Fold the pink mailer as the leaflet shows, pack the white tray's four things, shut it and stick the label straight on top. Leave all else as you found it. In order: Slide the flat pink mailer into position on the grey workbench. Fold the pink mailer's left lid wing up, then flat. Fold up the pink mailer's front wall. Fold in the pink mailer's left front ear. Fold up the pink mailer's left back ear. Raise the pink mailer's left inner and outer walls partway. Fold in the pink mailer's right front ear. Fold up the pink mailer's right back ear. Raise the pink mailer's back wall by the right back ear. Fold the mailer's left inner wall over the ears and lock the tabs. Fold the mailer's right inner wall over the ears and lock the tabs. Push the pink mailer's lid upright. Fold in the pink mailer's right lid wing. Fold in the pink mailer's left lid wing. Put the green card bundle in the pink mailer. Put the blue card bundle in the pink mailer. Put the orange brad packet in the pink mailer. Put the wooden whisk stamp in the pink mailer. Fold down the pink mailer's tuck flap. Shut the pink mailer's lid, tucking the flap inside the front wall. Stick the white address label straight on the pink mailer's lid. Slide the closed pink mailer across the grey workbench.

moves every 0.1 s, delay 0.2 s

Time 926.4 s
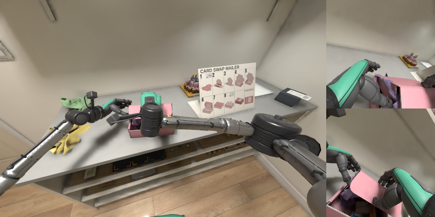C541 R482582343493587548488451587042t516518625i521575625m504575626r488575622l472577609e574563297 L458594356584550522525500403096t515509623i521394624m504394625r487393622l472396602e394582244 E494533

R500511502506500501500 L502505499500503500500t500503500
R501511498508500501500m499499500 L502507498500503500500
R501511495509500501500t499501500 L501509498500503500500e498499500
R501510495509500501500m500499499 L502509498500503500500e499499500
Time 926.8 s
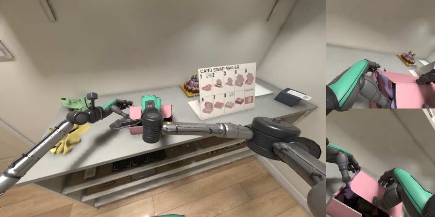C541 R482586343492583555489444582041t516519624i521575625m504575626r488575622l472577609e575565296 L459597356585550518521500402096t515512623i521394624m504394625r487393622l472396602e394582244 E494533

R501510495509500501500t499501500 L502508499500502500500
R501510494510500502500 L502508499500503500500
R501509495508500501500t499500500 L502508499500503500500
R501506497505500501500t499499500e500501499 L503506499499503500500
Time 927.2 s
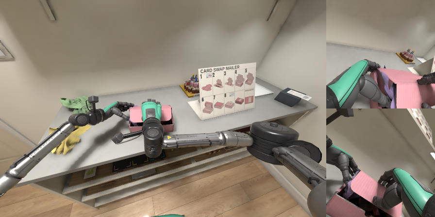C541 R483589341491575566490433574040t515520624i521575625m504575625r488575622l472577609e576568294 L460600355585550515517500402096t515512623i521394624m504393625r487393622l472396602e394582244 E494533

L503503500499502500500
R500501500501500500500 Lm499504501
Rt500499501m500499500
Rt500498501 L502502499m499505502
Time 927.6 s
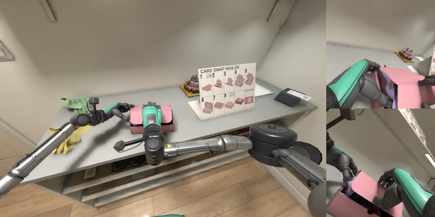C541 R483591340490571569490430571039t514520624i521575625m504574625r488575622l472577609e576569294 L460601355586550513515501401096t515512623i521394624m505391624r487393622l472396602e395583244 E494533

hold
Rm500501500 Lm499506502
Rt501498500 Lm498507501
hold
Rt501498500 Lm498507501
Rt501498500 Lm498508502
Rt501498500
Lm498509502
hold
Lm498509501
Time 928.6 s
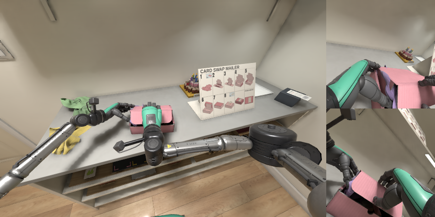C541 R483591340490571569490430571041t515518624i521575625m504575625r488575622l472577609e576569294 L460601355586550514515501401096t515512623i521394624m504393625r487393622l472396602e394583244 E494533

Lm498510501
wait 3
Rm500500501 Lm499510501
hold
Rt501500500
Lm498510502
hold
Lm498511502
hold
hold
Rt500501500
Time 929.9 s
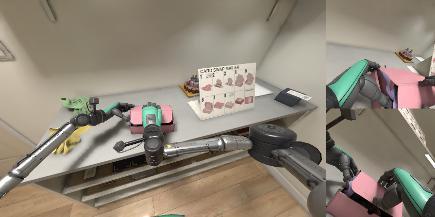C541 R483591340490571569490430571041t515519624i521575625m505575625r488575622l472577609e576569294 L460601355586550514515501401096t515512623i521394624m504393625r487393622l472396602e395583244 E494533

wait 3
Rm501501500
Rt501502500 Lm499512502
hold
L502502499m499512501
L498500500498502500500
L493498503498504500500
Rm499500500 L492498510498505500500
L494499518499506500500m499501501
L499500522499508500500m499497500
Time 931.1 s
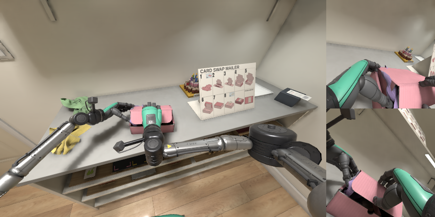C541 R483590340490571569490430571040t515520624i521575625m505575625r488575622l472577609e576569294 L458600356586550510512500401096t515512623i521394624m504404626r487393622l472396602e395582247 E494533

Rt500500501 L503502522499511500500m500492500
L508505515499514500500m500491499
L511506506500515500500m501493499
Rt500499500 L509506499501512501500
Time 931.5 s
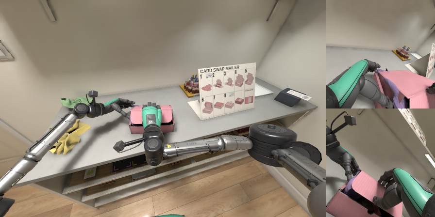C541 R483591340490571569490430571040t515520625i521575625m504575625r488575622l472577609e576569294 L458601364587550498498499400096t515512623i521394624m503399626r487393622l472396602e403582259 E494533

L505505496m501498500
L503506495500502500500
L502507496499501500500m500503501
Rt500499499 L502506497m500505501
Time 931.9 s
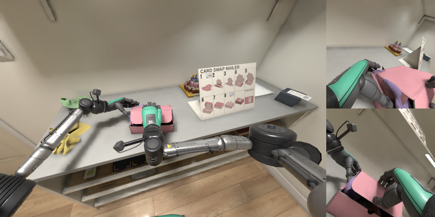C541 R483591340490571569490430571040t515520625i521575625m504575625r488575622l472577609e576569294 L461603363585550487485500401096t515512623i521394624m504390625r487393622l472396602e406581262 E494533

Lt498500500m500504500
Lt497500500m500505501
Lt496500500
Lt495500500m499506501
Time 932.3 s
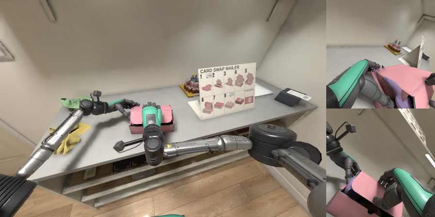C541 R483591340490571569490430571041t515519624i521575625m504575625r488575622l472577609e576569294 L461604363585550486484499401096t518512623i521394624m504391625r487393622l472396602e407581262 E494533

hold
R501501501502501500500 Lt495499500m500506501
R502501501507503501500 Lt494499500m500507501
R502501502513504502500
R501502503514503502500t499500501 Lt493499500
R500502504511502501500 Lm500508501
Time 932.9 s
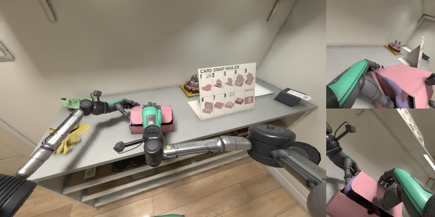C541 R483591340491567574493426567041t516518624i521575625m504575625r488575622l472577609e575570293 L461604363585550486484499401096t517513623i521394624m504392625r487393622l472396602e407581262 E494533

R500502505507501500500
R500502507t498501500 Lt493498500
R500501508500500500500 Lt492498500
R499502510497500500500t498502500 Lm501509502
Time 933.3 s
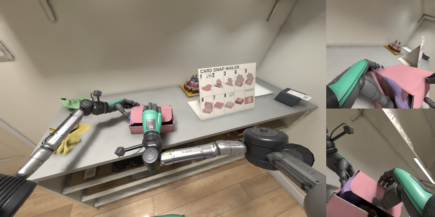C541 R483591342492556582495417556042t516518625i521575625m504575625r488575622l472577609e573572293 L461604363585550486484499401096t517513623i521394624m504392625r487393622l472396602e407581262 E494533

R499504511493500499500e500495503 Lt492498500
R499505511491500499500e501494504
R500501509492500499500t500504499 Lm501510502
R500500506495500500500
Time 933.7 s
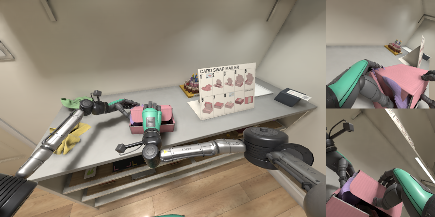C541 R483592345493561579495421561043t514517625i521575625m504575625r488575622l472577609e573570294 L461604363585550486484499401096t516513623i521394624m504392625r487393622l472396602e407581262 E494533

R500500503497500500500t500504499 Lt491497500m501510502
hold
Ri500499500
Rm501499500 Lt491497500m501511502
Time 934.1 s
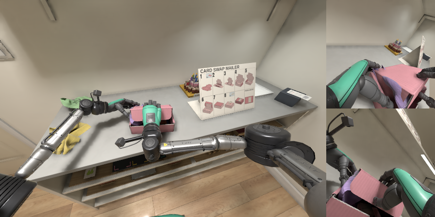C541 R483592347493567574495425566042t514518624i521575625m504575625r487575622l472577609e573570294 L461604363586550486485499401096t516513623i521394624m504392625r487393622l472396602e406581262 E494533

Rt501504499
Rm500498500
R501502502502499500500t501505500i500498500m500498500 Lt490496500
R502505501505499500500m500499500r500495500l500495500
R503509499507499500500t501511499i500495499m500498499 Lm501511501
R503510499507499501500t501515497i500493499m500497499r500498500
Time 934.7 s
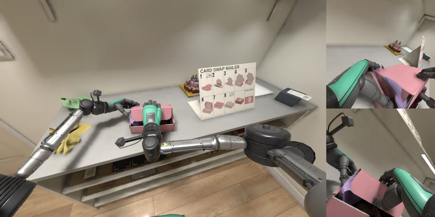C541 R483592347492565575494424565042t515518624i521575625m504575625r487575622l472577609e574570294 L461604363586550486485499401096t516513623i521394624m504393625r487393622l472396602e406581262 E494533

R502509499507500501500t501511498i500496499r500498499 Lt490496500m501512501
R501509499506500501500t500506499i499496500l500497500 Lt490495500
R501507499504500500500t500502500i499497500m500498500r500499500
Rt500501500i500498500m500499500 Lm502511502
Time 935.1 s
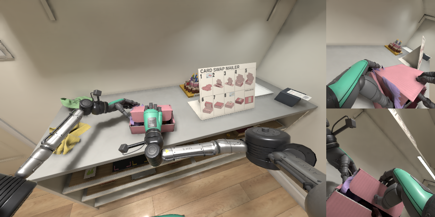C541 R483595346491557581494418557034t515524623i521573625m504573625r488572621l472573609e574572292 L461604363586550486485498401096t516513623i521394624m504393625r487393622l472396602e406581262 E494533

Rt500501500i500499500
Rt500500501 Lt490495500
Rt500499500 Lt489494500
Rt500501500
Rt500501500l500499500
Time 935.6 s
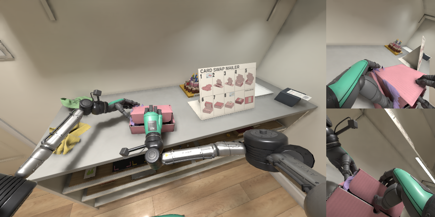C541 R483596345491556583494417555035t515522624i521572625m504573625r488572622l472570609e574573292 L461604363586550486485498401096t516513622i521394624m504394625r487393622l472396602e406581262 E494533

Lt489493501
Rt499500500 Lt489492501
Lm501511501
R500501502501500500500
R500503501502500500500 Lt489492500
R500504500501500500500
R500503499493500500500
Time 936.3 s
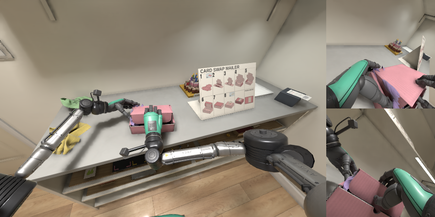C541 R483597345491555583494416554035t515522624i521572625m504572625r488572622l473569609e574573292 L461603363585550486485498401096t515513623i521394624m504394625r487393622l472396602e406581262 E494533

R500501498485500499500e505494502 Lt489493500
R501499498481500498500t500501500m500500501
R501498498480500497500
R500499497479500497500t500502500i500499500 Lt490494500
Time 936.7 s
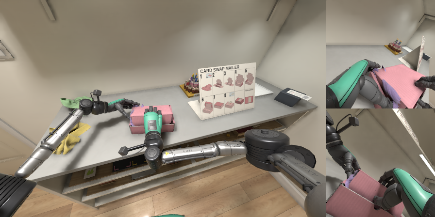C541 R484598344492568573493426567037t515520624i521573625m504573625r488572622l473569609e575572292 L461604363585550485484498401096t515513622i521394624m504395625r487393622l472396602e406581262 E494533

R500499497479500498500e501492505 Lt492494500
R500498497479500498500t500497500i500501500m500501500r500503500l500508500 Lt493494500
R500497497482499498500i500501500 Lt496494501m500508502
R500498497489499499500i500501500m499500499 Lt499495501
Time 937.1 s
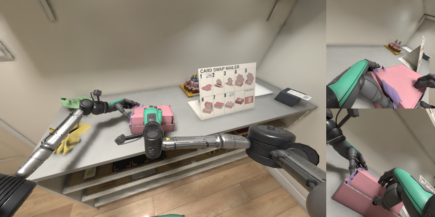C541 R484598341494586550491450586037t515522624i521574626m504575626r488572622l473571609e575569294 L461604363585550485484498401096t516513622i521394624m505396625r487393622l472396602e406581262 E494533

Rr500501500 Lt497495501m500507501
R500501499499500500500m500498499 Lm499505501
Lm499503500
Rm500498499 Lt497496500
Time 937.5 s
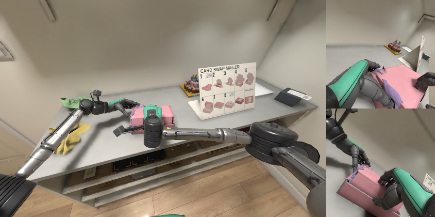C541 R484597340495591541490458590042t515519624i521575626m503576625r487575622l473577609e575568294 L461604363585550485484499401096t518511622i521394624m505398626r487393622l472396602e407581262 E494533

Rm500497499 Lt495496500m499502500
R500501499497501500500m500497500 Lm499501500
R500502497494501499500i500499499 L500501500t499497501
R500503497492501499500m501496500 L500500500500501500500t495497501m500501500
R499503498492501499500 L499499500500503500500t497497501m500500499
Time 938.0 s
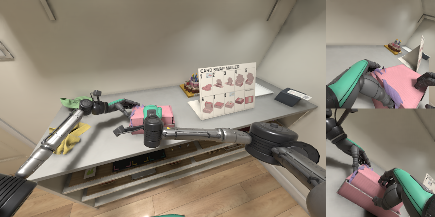C541 R484597340495592539491461591042t515519624i521576626m504577625r487575622l473577609e575568295 L461604362585550485484499401096t517511622i521394624m504397626r487393622l472396602e407581262 E494533

R500503498492500499500i500499500m501495499 L498499501501505500500t496497500m500499499
R500503498494500500500i500500501m500495499 L497499502501506500500t498498500m500499500
R500505499495500500500 L496500502500506500500t501499500m500498500
R500505499 L497501502500507500500t497499500
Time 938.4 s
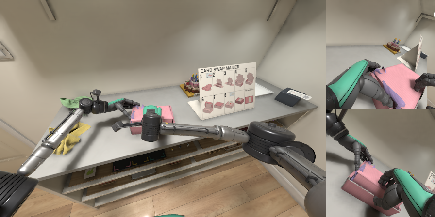C541 R484598339497596529490471595041t515519624i521574625m505575625r487575622l473577609e574568295 L461603362584550481479499402096t516508623i521394624m504396625r487393622l472396602e408580265 E494533

R501505499498500500500m500496499 L498501501500506500500t500503501
R501505499 L499500501500504500500t499504500
Rm500497500 Lt499504500
L499500500500501500500t500502499
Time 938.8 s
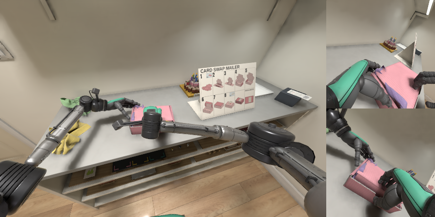C541 R484601338497597525490475596040t515519624i521575626m504574625r487575622l473577609e574569294 L460604363583550474470499405096t514509624i521394624m504394625r487393622l472396602e411577269 E494533

Lt501501500
Rm500499500
hold
hold
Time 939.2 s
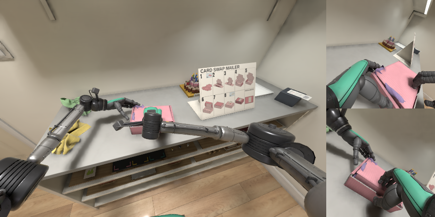C541 R484601338497597525490475596040t515519624i521575626m504573625r487575622l473577609e574569294 L459604363582550472469499405096t515512623i521394624m504394625r487393622l472396602e411577270 E494533

R500502500499500500500m499500500
R499505500498500500500
R499506499498500499500m500501500e498498501
R500506499498500499500
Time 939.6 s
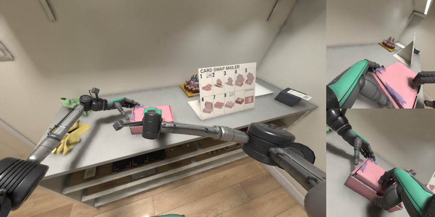C541 R484602338497597524490476597040t515519624i521575626m504573625r487575622l473577609e573569294 L459604363582550472469499405096t515512623i521394624m504394625r487393622l472396602e411577270 E494533

R500506500498500500500
R500507500
R500506500m500501501
R500505500
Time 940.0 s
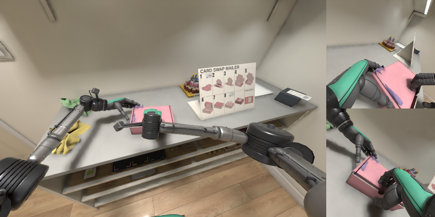C541 R484605338498598522490478597040t515519624i521575626m504574625r487575622l473577609e573569294 L459604363582550473469499405096t515512623i521394624m504394625r487393622l472396602e411577270 E494533

hold
R500503500
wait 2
R500496500m501502501 L495499503
R500489500 L488496505
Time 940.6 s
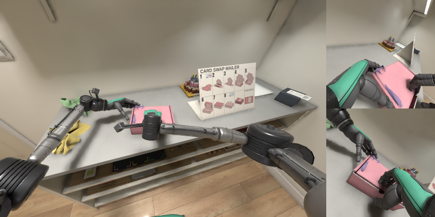C541 R484605338498597522490478597040t515519624i521575626m504574625r487575622l473577609e573569294 L459604363582550473469499405096t515512623i521394624m504394625r487393622l472396602e411577270 E494533

R500478500m500501500 L480490503
R503472499m500499500 L476483497501500502500
R516472499498499500500 L476475488502499507500
R531477499497497499500e530486496 L481470479502498512500
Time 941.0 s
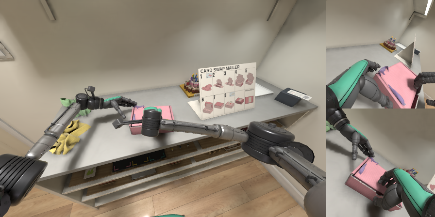C541 R484598337498598521490478597041t515519624i521575626m504575626r487575622l473577609e573567295 L452601364582551473469499405096t515512623i521394624m504394625r487393622l472396602e409574270 E494533

R546485499495496499500e545485488 L487468473503497516500e460491470
R554492498494495499500e552486480 L491467471504497517500e462485471
R558496498494495499500e554485473 L492467470504497518500
R558497498494495498500 L493467470503497518500
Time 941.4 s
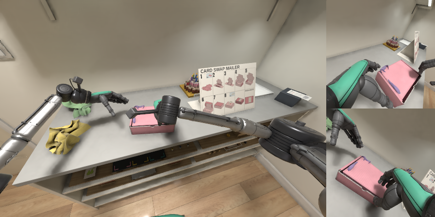C541 R501591337498599515485485598040t515519624i521575626m505574626r487575622l473577609e590562291 L445588354570568479473497404096t515512623i521394624m504394625r487393622l472396602e394571259 E494533

R557496499493495498500 L493468470503497518500
R555496499493495499500 L493468470503498517500
R549497499495495499500 L492468471504498518500
R542497499496496499500 L492468471504497518500
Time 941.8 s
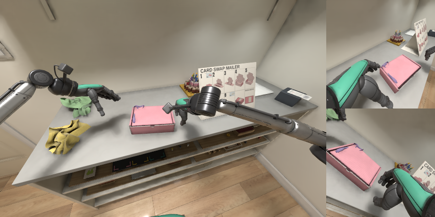C541 R525589336499600506478494597040t515519624i521575626m505574626r487575622l473577609e610554276 L441576342551585485479496402096t515512623i521394624m504394625r487393622l472396602e383561250 E494533

R531497500496497499500 L492468471503497518500
R522499500 L492468471503497518500
R511500500 L492469471503497518500
L493470472503498517500
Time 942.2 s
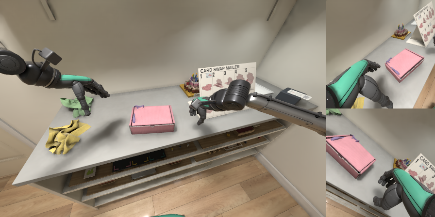C541 R539589336499600501473499596040t515519624i521575626m505574626r487575622l473577609e618548266 L437563330528596493485497401096t515512623i521394624m504394625r487393622l472396602e378552244 E494533

L494474476502498515500
L495479480502498512500
L496484485501499510500
L497487488501499508500
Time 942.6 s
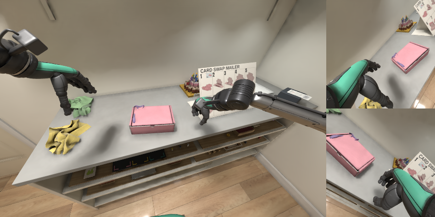C541 R540589336500600501473499596040t515519624i521575626m505574626r487575622l473577609e619548266 L434552320507600498489499401096t515512623i521394624m504394625r487393622l472396602e376546243 E494533

L499492493
hold
hold
hold
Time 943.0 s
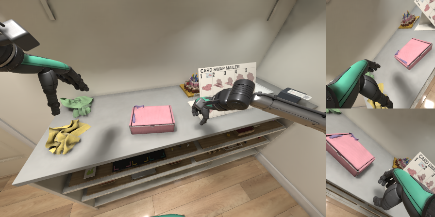C541 R540589336500600501473499596040t515519624i521575626m505574626r487575622l473577609e619548266 L433549317500600499490499400096t515512623i521394624m504394625r487393622l472396602e376544244 E494533

B500499500
B501494498
B503487496
B504479495
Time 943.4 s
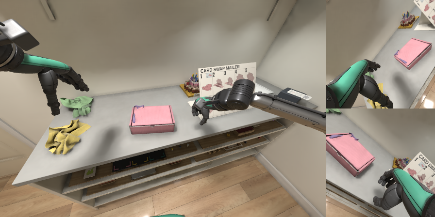C541 R540588336500600501473499596040t515519624i521575626m505574626r487575622l473577609e620548266 L433549317500600499490499400096t515512623i521394624m504394625r487393622l472396602e377544244 E494533

B505472493
B507465491
B508460489
B509454488
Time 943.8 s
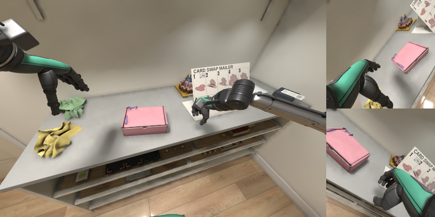C541 R540589336500600501473499596040t515519624i521575626m505574626r487575622l473577609e619548266 L433549317500600499490499400096t515512623i521394624m504394625r487393622l472396602e377544244 E494533

R501500500 B510448486
B511442485
B511438484
B512434483
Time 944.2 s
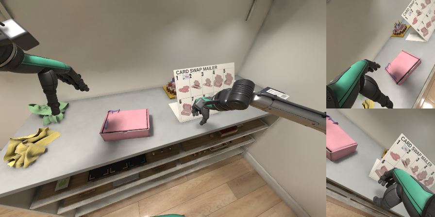C541 R540589336500600501473499596040t515519624i521575626m505574626r487575622l473577609e619548266 L433549317500600499490499400096t515512623i521394624m504394625r487393622l472396602e377544244 E494533

B513431482
B513428481
B513427481
B513426481
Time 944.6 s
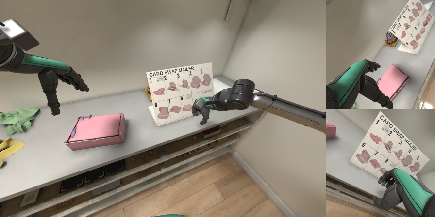C541 R540589336500600501473499596040t515519624i521575626m505574626r487575622l473577609e619548266 L433549317500600499490499400096t515512623i521394624m504394625r487393622l472396602e377544244 E494533

B514425480
B514425480
B513427481
B513429482
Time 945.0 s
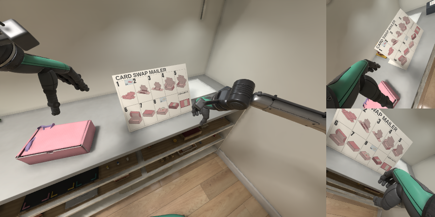C541 R540589336500600501473499596040t515519624i521575626m505574626r487575622l473577609e619548266 L433549317500600499490499400096t515512623i521394624m504394625r487393622l472396602e376544244 E494533

B513431482
B512434482
B511438483
B511443485
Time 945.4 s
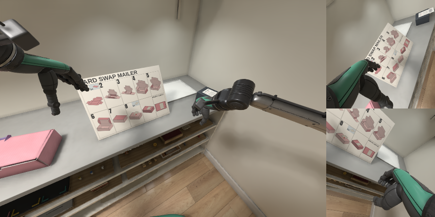C541 R540589336499600501473499596040t515519624i521575626m505574626r487575622l473577609e619548265 L433549317500600499490499400096t515512623i521394624m504394625r487393622l472396602e376544243 E494533

B510448487
B508453488
B507459489
B507466491
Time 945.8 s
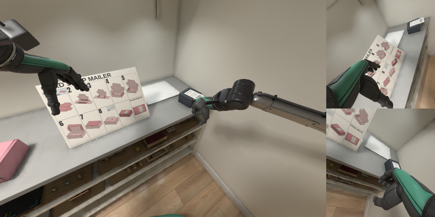C541 R540589336499600501473499596040t515519624i521575626m505574626r487575622l473577609e618548265 L433549317500600499490499400096t515512623i521394624m504394625r487393622l472396602e376544243 E494533

B506473493
B504480495
B502487496
hold
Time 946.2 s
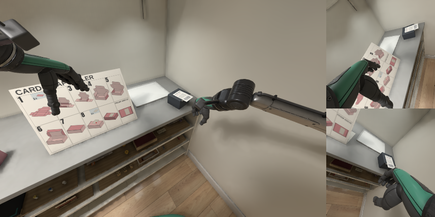C541 R539589336499600501473499596040t515519624i521575626m505574626r487575622l473577609e618548265 L433549317500600499490499401096t515512623i521394624m504394625r487393622l472396602e376544243 E494533

hold
hold
hold
hold
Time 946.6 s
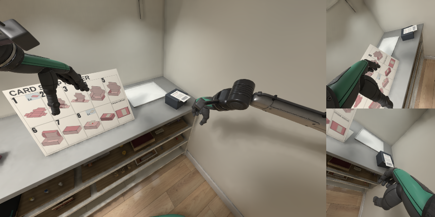C541 R540589336500600501473499596040t515519624i521575626m505574626r487575622l473577609e619548266 L433549317500600499490499400096t515512623i521394624m504394625r487393622l472396602e377544244 E494533

hold
hold
hold
R501499508503498502500t500502500i500498500m499498500r500498500l500498500
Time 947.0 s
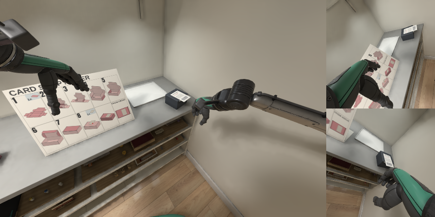C541 R540589336500600501473499596040t515519624i521575626m505574626r487575622l473577609e619548266 L433549317500600499490499400096t515512623i521394624m504394625r487393622l472396602e376544244 E494533

R503499517507495503500t500505499i500496499m500498499
R506499526510493505500t500502500i500498500
R506499532513491507500
R507499536515490508500
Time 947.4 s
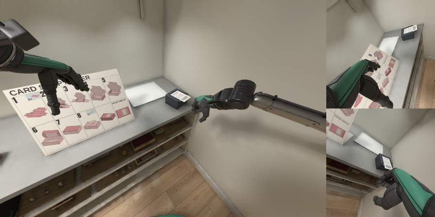C541 R540588342495599509468490594035t515522624i521572625m504572625r488573622l473575609e620548264 L433549317500600499490499400096t515512623i521394624m504394625r487393622l472396602e376544244 E494533

R507498538515490508500
R507498538515490508500
R507499538515490508500
R507500537515490508500
